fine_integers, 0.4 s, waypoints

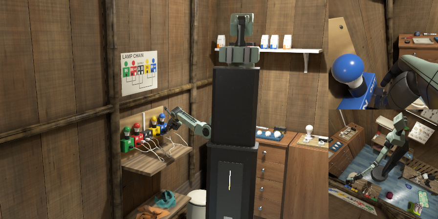R 531 571 129, 15 60 -78, 95 -31 -5, 13, tips 19 33 148, 21 80 150, 8 51 87, -13 49 79. Base. Camera -1783 -185 843, 92 32 -22, 32 -95 0
53081,57140,12893,-21390,-15164,-6957,1313,1870,3294,14839,2056,7976,15039,776,5058,8730,-1322,4861,7907,0,0,0

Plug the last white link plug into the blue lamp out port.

51622,52850,15676,-20264,-16317,-6541,1324,1953,3299,14919,2042,7958,15037,791,5202,8994,-1322,4865,8002,-3,0,0
